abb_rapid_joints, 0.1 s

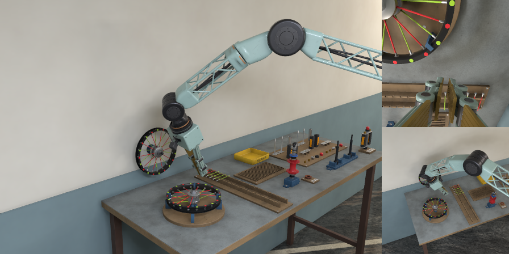R joints 3 68 60 -23 70 -35, 948 -181 107, -28 -35 -89, 70 -71 6, 10. Torso joints 260. Base. Camera 802 1319 733, 12 -95 -28, -99 -12 0
MoveAbsJ [3.5,68.4,60.1,-23.3,69.5,-35.4], vmax, fine, tool0;
g_MoveTo 10.0;
Set_torso [259.7];
Set_base [0.0,0.0,0.0];

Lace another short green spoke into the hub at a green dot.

MoveAbsJ [4.9,69.4,62.9,-25.9,67.7,-38.4], vmax, fine, tool0;
